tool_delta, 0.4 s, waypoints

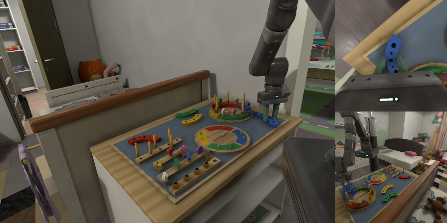R 415 412 814, 0 100 0, -99 0 -15, 31. Base. Camera 439, -3 39 92, 100 9 0

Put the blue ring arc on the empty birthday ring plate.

R504506405500500500490
